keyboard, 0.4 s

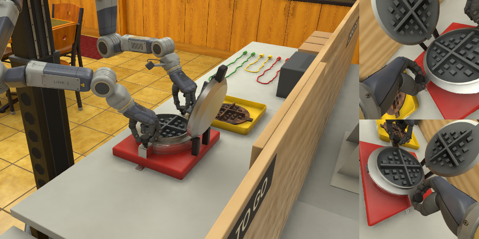R -98 584 964, -1 100 0, 97 1 24, 23, tips 14 30 123, 24 68 125, 6 68 125, -9 40 59, -21 40 54. L 26 582 1187, 0 100 1, -77 -1 64, 22, tips 16 -30 124, 24 -65 125, 6 -69 125, -10 -40 58, -21 -40 53. Base. Camera 1484, 1 47 88, 100 -3 0

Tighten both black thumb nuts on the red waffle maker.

R> d1 r1 e40 x15 little 0 1 -1 L> d1 w1 e40 x15 thumb 0 2 0 index 0 -2 1 middle 0 -2 0 ring -1 -1 0 little 0 -1 -1
